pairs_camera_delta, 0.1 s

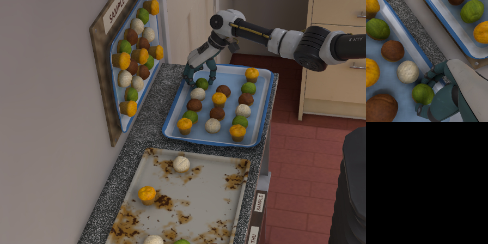R 60 -126 1846, 7 77 64, -98 17 -11, 38, tips 15 20 124, 24 72 125, 6 73 125, -10 41 59, -21 41 53. Base. Camera 1112, -6 -77 -64

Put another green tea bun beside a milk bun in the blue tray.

position x=-2 y=-16 z=-15 rotation rx=+0.0 ry=-0.1 rz=+0.1 grip=+12 thumb thumb_x=+0 thumb_y=-7 thumb_z=+0 index index_x=+0 index_y=+8 index_z=+0 middle middle_x=+0 middle_y=+7 middle_z=+0 ring ring_x=+0 ring_y=-1 ring_z=+0 little little_x=+0 little_y=+0 little_z=+0 | base forward=+0 left=+0 turn_left=+0.0
